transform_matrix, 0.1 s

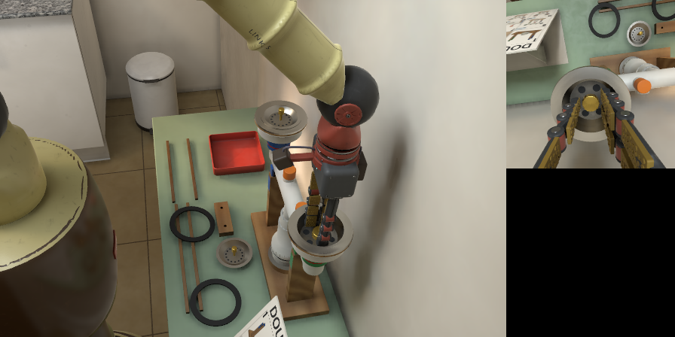R 583 -171 328, -1 0 -100, 9 100 0, 31. Camera 351 -675 1011, 15 69 -71, 98 -19 2
matrix: -0.996 0.091 -0.009 0.583 0.091 0.996 -0.004 -0.171 0.009 -0.005 -1.000 0.328; gripper: 0.031

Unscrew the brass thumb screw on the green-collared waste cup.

matrix: -0.827 0.562 -0.011 0.582 0.562 0.827 0.001 -0.171 0.010 -0.005 -1.000 0.327
